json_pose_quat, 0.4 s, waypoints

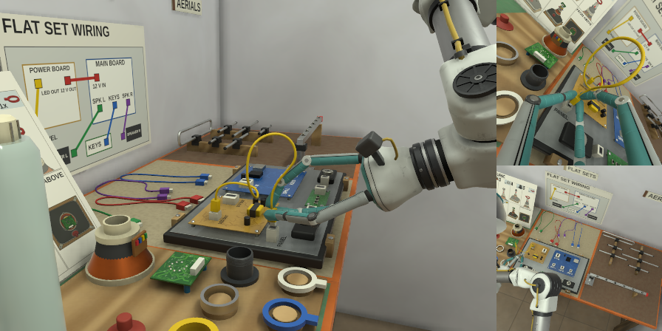R 682 150 814, 90 -6 -42, 5 -97 24, 6, tips 0 -11 202, 6 4 200, -8 5 200. Base. Camera 539 671 1042, 32 -90 -29, -94 -34 1
{"arm": {"position": [0.682, 0.150, 0.814], "rotation": [0.087, 0.840, 0.086, 0.529], "gripper": 0.006, "thumb": [0.000, -0.011, 0.202], "index": [0.006, 0.004, 0.200], "middle": [-0.008, 0.005, 0.200]}, "base": [0.000, 0.000, 0.000]}

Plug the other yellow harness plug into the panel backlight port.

{"arm": {"position": [0.685, 0.149, 0.809], "rotation": [0.090, 0.839, 0.086, 0.530], "gripper": 0.007, "thumb": [0.000, 0.010, 0.194], "index": [0.001, -0.006, 0.196], "middle": [0.004, -0.012, 0.193]}}
